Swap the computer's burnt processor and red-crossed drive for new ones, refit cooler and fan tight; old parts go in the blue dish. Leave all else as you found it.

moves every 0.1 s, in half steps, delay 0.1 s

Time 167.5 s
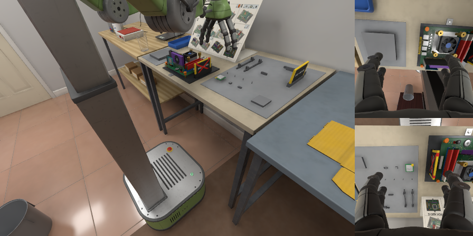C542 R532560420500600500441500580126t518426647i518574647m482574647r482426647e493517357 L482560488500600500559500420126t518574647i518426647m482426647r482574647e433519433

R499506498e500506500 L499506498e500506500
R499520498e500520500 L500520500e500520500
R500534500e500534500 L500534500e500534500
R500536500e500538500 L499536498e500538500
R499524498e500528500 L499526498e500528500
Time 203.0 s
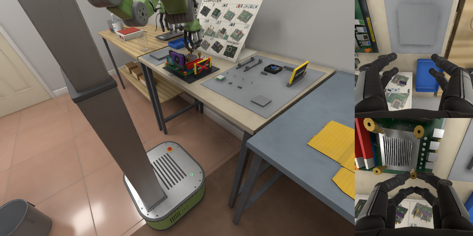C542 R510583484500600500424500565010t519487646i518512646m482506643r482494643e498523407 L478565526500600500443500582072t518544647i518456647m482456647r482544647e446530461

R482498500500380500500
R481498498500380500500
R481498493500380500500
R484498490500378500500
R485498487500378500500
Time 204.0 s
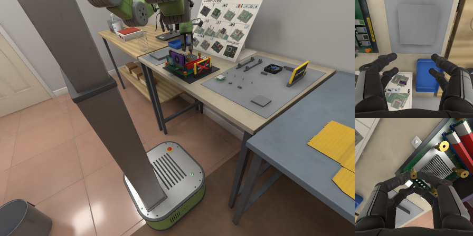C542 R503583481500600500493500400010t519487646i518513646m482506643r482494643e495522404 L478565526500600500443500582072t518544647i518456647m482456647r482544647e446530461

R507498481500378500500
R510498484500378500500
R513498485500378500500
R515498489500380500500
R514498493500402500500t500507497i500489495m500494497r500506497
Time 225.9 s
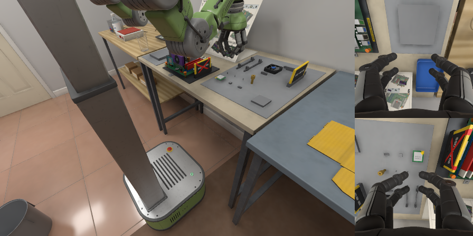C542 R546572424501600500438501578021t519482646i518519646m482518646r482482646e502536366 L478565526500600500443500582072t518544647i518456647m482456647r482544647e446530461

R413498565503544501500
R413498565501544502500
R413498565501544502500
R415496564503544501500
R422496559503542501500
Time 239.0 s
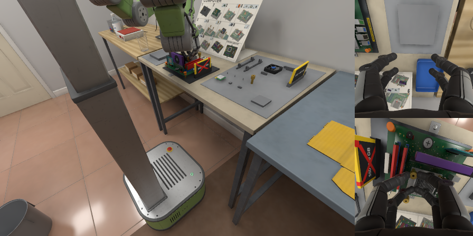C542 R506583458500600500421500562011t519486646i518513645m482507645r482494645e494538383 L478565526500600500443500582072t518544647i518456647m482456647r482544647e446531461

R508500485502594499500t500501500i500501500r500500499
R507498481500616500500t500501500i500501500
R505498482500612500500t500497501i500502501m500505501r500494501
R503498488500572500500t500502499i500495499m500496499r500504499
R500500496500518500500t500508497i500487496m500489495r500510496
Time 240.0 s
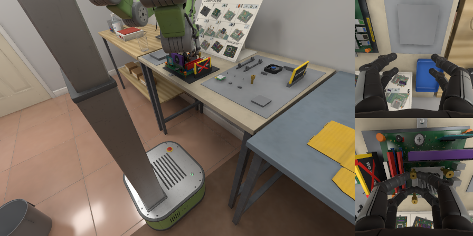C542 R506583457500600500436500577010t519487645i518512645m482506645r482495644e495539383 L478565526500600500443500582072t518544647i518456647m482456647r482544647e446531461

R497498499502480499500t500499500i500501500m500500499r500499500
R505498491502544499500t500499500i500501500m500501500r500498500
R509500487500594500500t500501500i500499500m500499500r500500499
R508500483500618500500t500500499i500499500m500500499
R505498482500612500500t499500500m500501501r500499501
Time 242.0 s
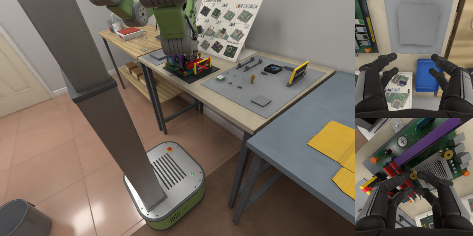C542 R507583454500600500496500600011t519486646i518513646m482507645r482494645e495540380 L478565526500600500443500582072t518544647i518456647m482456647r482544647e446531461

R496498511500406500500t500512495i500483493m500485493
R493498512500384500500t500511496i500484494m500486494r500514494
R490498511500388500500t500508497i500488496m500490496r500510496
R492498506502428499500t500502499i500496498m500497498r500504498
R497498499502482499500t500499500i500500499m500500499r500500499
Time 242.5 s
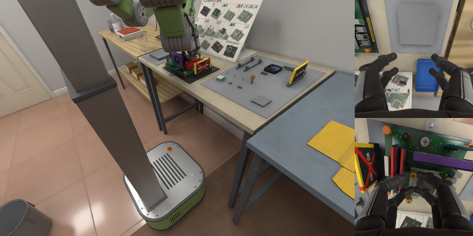C542 R506583458500600500424500565010t519486646i518512646m482506645r482495645e495538383 L478565526500600500443500582072t518544647i518456647m482456647r482544647e446531461

R505500491500546500500t500499500i500501500m500501500r500499500
R509500487500594500500t500501500i500499500m500499500r500501500
R509498482500616500500t500500499i500500499m500500499r500500499
R505498482500612500500t500501500i500498500m500500501r500500501
R503498488500570500500t500506498i500491497m500493498r500507498
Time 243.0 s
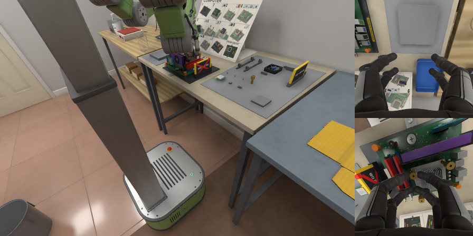C542 R507583455500600500476500597014t519485646i518515646m482508645r482493645e495539382 L478565526500600500443500582072t518544647i518456647m482456647r482544647e446531461

Rt500511496i500484494m500486494r500514494
R500500496500504500500t500513495i500482492m500484492r500516491
Rt500511496i500484493m500486493r500514493
Rt500509496i500486494m500488494r500512494
Rt500508497i500488495m500490495r500510495
R499500498500490500500t500506498i500490497m500492497r500508497
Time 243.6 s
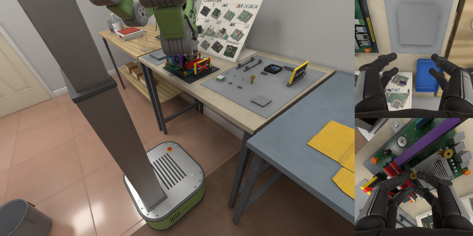C542 R507583454500600500497500600010t519487646i518512646m482506645r482495645e495539381 L478565526500600500443500582072t518544647i518456647m482456647r482544647e446531461

R498498505500450500500i500491497m500493497r500507497
R494498511500406500500t500505498i500492497r500506497
R491500513502384499500m500495498r500505498
R490500511502388499500t500503499i500495498m500497499r500503499
R492500506500430500500t500501500i500498500m500499500r500501500
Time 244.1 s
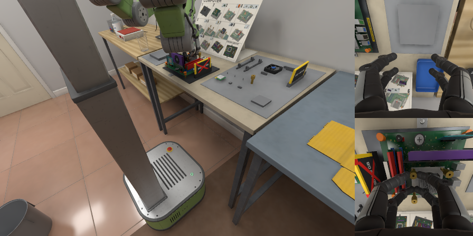C542 R506583457500600500435500576011t519486646i518513646m482507645r482494645e495538382 L478565526500600500443500582072t518544647i518456647m482456647r482544647e446531461

R497500499500482500500t500499500i500501500m500501500r500500499
R505498491500546500500i500502500r500499500
R508500485500594500500t500501500i500500499m500499500r500501500
R509500482500616500500t500500499i500501500m500500499r500500499
R507498481502612499500t499500500m500501501r500498501
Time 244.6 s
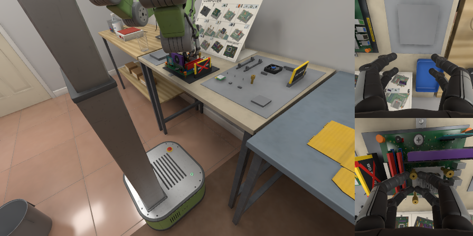C542 R507583456500600500456500590014t519485646i518514646m482508646r482493646e495538382 L478565526500600500443500582072t518544647i518456647m482456647r482544647e446531461

R503498488502572499500t499504498i500494498m500495498r500505498
R499498494500520500500t500509497i500487495m500491495r500508495
R497498504500454500500t500513495i500481492m500482491r500518491
R494498511500406500500m500484492
R492498515500382500500
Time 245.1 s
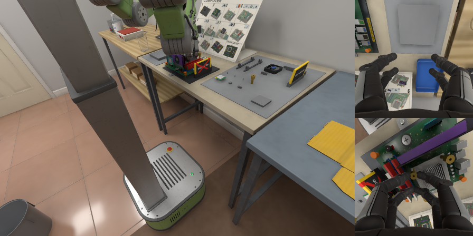C542 R507583455500600500473500596010t518487645i518513645m482506644r482495644e495539381 L478565526500600500443500582072t518544647i518456647m482456647r482544647e446531461

R490498511500386500500t500508497i500488495m500489495r500511495
R492498506500430500500t500503499i500496499m500496499r500504499
R497498499500482500500t500500499i500501500m500500499r500499500
R505498491500546500500t500499500i500502500m500501500r500499500
R509500487500594500500t500501499i500500499m500499499r500501499
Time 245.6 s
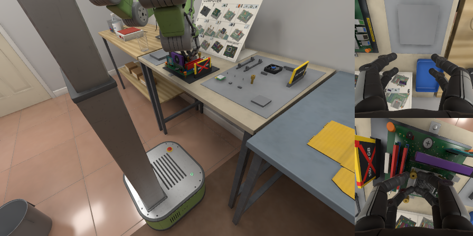C542 R506583458500600500425500566013t518485646i518514646m482507645r482494645e494538383 L478565526500600500443500582072t518544647i518456647m482456647r482544647e446531461

R508500483502616499500t500501500m500499500r500500499
R505498482502612499500i500499500m500501500r500500501
R502498486500572500500t500506498i500492497m500493497r500507497
R499498494500520500500t500511495i500485494m500486493r500515493
R498500505500454500500t500512495i500482492m500484492r500516491
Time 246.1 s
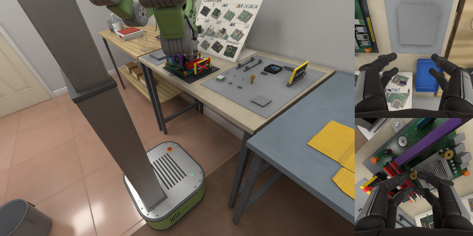C542 R507583454500600500496500600011t518487645i518514645m482507645r482494645e495539380 L478565526500600500443500582072t518544647i518456647m482456647r482544647e446531461

R497498512500404500500i500483493r500516492
R492498515500382500500m500485493
R490498511500388500500t500508497i500488495m500489495r500512495
R492498506500430500500t500503499i500496499m500496499r500504499
R497498499500482500500t500499500i500501500m500501500r500499500
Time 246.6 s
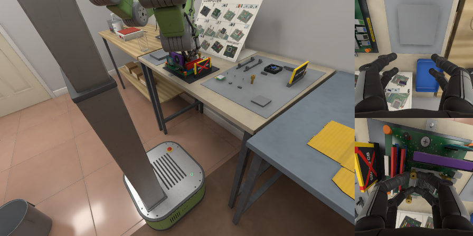C542 R506583458500600500424500565010t519486646i518512645m482506644r482495645e494538383 L478565526500600500443500582072t518544647i518456647m482456647r482544647e446531461

R505498491501546502500i500501500
R508500485501594502500t500501499i500499499m500499499r500501499
R509500482500616500500t500501499i500500499m500499499r500500499
R507498481499612498500t500499500i500501501m500503501r500498501
R503498488500572500500t500504499i500494499m500496499r500505498
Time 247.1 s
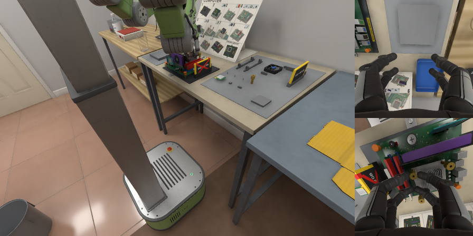C542 R507583455500600500476500597014t518485645i518515645m482508645r482493645e495539381 L478565526500600500443500582072t518544647i518456647m482456647r482544647e446531461

R499500494500518500500t500509497i500486495m500489495r500510495
R498500505500454500500t500512495i500482492m500484492r500517491
R496498511500406500500t500507498i500489496m500491496r500510496
R491498513500384500500t500505498i500492497m500493497r500508497
R490498511502388499500i500493498m500494498r500506498
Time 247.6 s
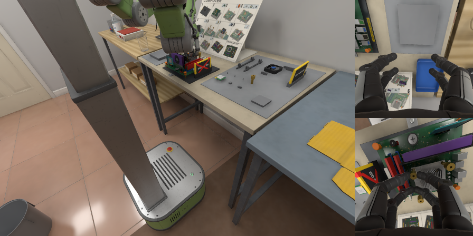C542 R507583456500600500453500588010t519487645i518513645m482507644r482495644e495538382 L478565526500600500443500582072t518544647i518456647m482456647r482544647e446531461

R492498506502428499500t500502499i500497499m500498499r500503499
R497498499500482500500t500500499i500500499m500500499r500500499
R506500493500546500500t500499500i500501500m500501500r500499500
R509500487500594500500t500501500i500499500m500499500r500500499
R507498481500616500500t500501500i500499500m500499500
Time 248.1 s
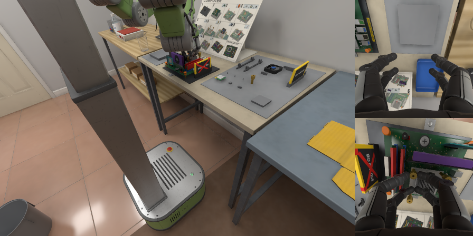C542 R506583457500600500438500578014t519485645i518514645m482508645r482494645e494538383 L478565526500600500443500582072t518544647i518456647m482456647r482544647e446531461

R504498480502612499500t500499501i500501501m500503502r500498502
R503500488502572499500t500504499i500493498m500496499r500505499
Rt500509497i500486495m500488495r500512495
R501498497t500512495i500481492m500483492r500517492
Ri500484492r500515492
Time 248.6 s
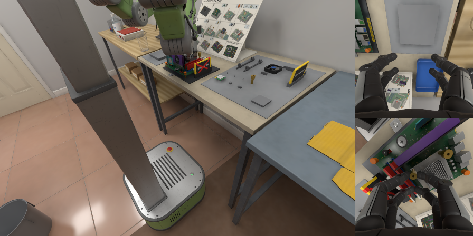C542 R507583454500600500497500600010t519487646i518512646m482507645r482496645e495539380 L478565526500600500443500582072t518544647i518456647m482456647r482544647e446531461

Ri500484493m500486493r500514493
Rt500510496i500486494m500487494r500512494
Rt500509497i500487495m500488495r500512495
Rm500489495r500511495
R498498501500474500500t500508497i500488495r500510495
R497498508500426500500t500507497i500490496m500491496r500508496
R494498511500392500500t500505498i500492497m500493497r500506497
R491498513500380500500t500504499i500493498m500495498r500505498
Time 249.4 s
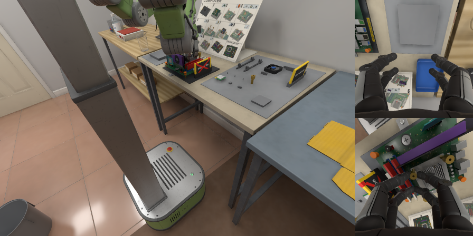C542 R507583455500600500473500596010t519487646i518513646m482507645r482495645e495539381 L478565526500600500443500582072t518544647i518456647m482456647r482544647e446531461

R491498509500406500500t500502499i500496499m500497499r500503499
R495498503500454500500t500501500i500499500m500499500r500501500
R502498495500514500500t500499500i500501500m500501500r500499500
R508498489500572500500t500499500i500501500m500501500
R508500485500610500500t500500499i500499499m500500499r500501499
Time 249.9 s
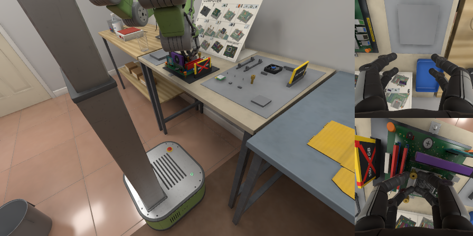C542 R506583457500600500425500566013t519485646i518514647m482508646r482494646e494537383 L478565526500600500443500582072t518544647i518456647m482456647r482544647e446531461

R506500480500620500500t500500499i500500499m500500499r500500499
R503498483500594500500t499502500i500497499m500499500r500501500
R502498490500546500500t499507498i500490496m500492497r500507497
R500498500500486500500t500511496i500483493m500485494r500514494
R497500508500428500500t500512495i500481492m500484492r500516492
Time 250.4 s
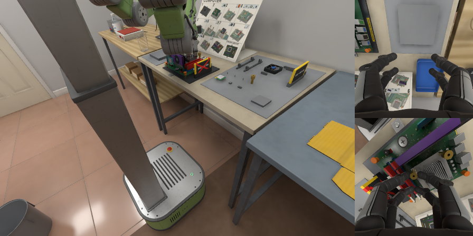C542 R507583454500600500496500600012t518486646i518514646m482508645r482494645e495539380 L478565526500600500443500582072t518544647i518456647m482456647r482544647e446531461

R493498514500392500500t500510496i500484494m500486494r500513494
R491498513501380502500t500508497i500486495m500489495r500511495
R491498509503406501500t500504499i500493498m500494498r500506498
R495498503502452499500t500501500i500500499m500500499r500501500
R500498496500514500500t500500499i500501500m500501500r500499500
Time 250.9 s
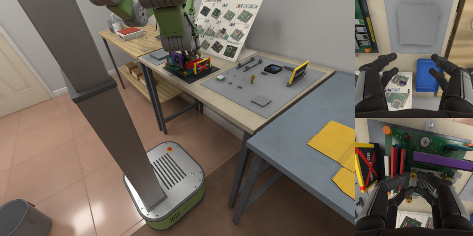C542 R506583458500600500425500566010t519486646i518513646m482507645r482495645e494537383 L478565526500600500443500582072t518544647i518456647m482456647r482544647e446531461

R508500489500572500500t500499499i500502499m500501499r500499499
R510500484500608500500t500501499i500499499m500499499r500501499
R507498481500620500500t500501500i500500499m500499500r500500499
R503498483500596500500t500503499i500495499m500497499r500503499
R501500488500548500500t500508497i500488496m500489496r500511496
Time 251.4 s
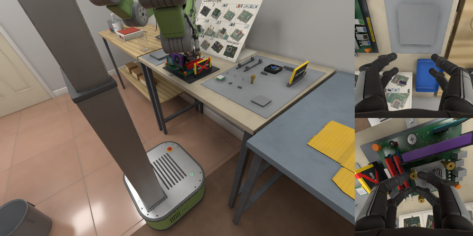C542 R507583455500600500476500597014t519485646i518515645m482508645r482494645e495539381 L478565526500600500443500582072t518544647i518456647m482456647r482544647e446531461

R500500500500486500500t500512495i500482493m500484492r500517492
R498498510500426500500
R493498514500390500500i500482493m500484493
R491498513500380500500i500483493
R491498509502406499500t500506498i500491497m500492497r500508497
